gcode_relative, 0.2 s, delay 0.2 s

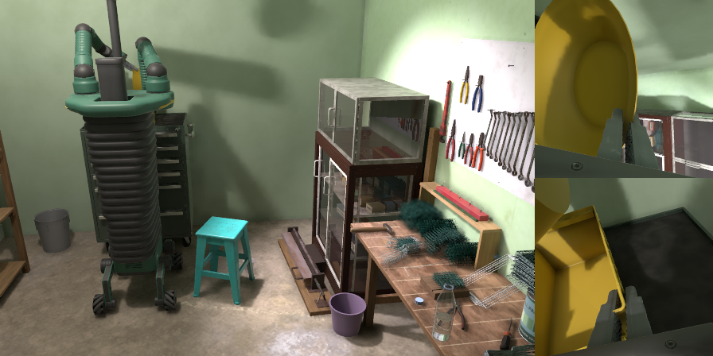R 594 -73 430, 82 3 -57, 3 -100 -2, 8. L 640 31 702, 24 -77 -59, -23 -64 73, 6. Base. Camera -2497 -585 1021, 94 -9 -34, -9 -100 0

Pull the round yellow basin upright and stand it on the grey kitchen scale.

T1 G91 G1 X0.4 Y-0.2 Z0.4 A0.2 B0.0 C-2.3 S6.6
T2 G91 G1 X-6.1 Y8.0 Z-1.4 A5.7 B-0.7 C-0.9 S0.0
